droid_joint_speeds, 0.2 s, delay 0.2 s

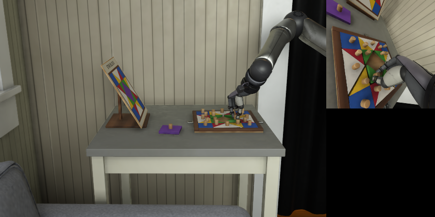R joints 128 37 48 124 -107 -80 126, 459 -132 37, 0 0 -100, 73 -68 0, 3, tips 13 28 104, 13 49 105, 6 37 53, -9 36 47. Torso joints 605. Base. Camera 363 1117 406, 27 -93 -27, -96 -27 -2

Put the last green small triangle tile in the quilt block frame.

[0.00, 0.00, 0.00, 0.00, 0.00, 0.00, 0.01, 1.00, 0.000, 0.000, 0.000, 0.000, 0.000, 0.000, 0.000, 0.000, 0.000, 0.000, 0.000, 0.000, 0.000, 0.000, 0.000, 0.00]
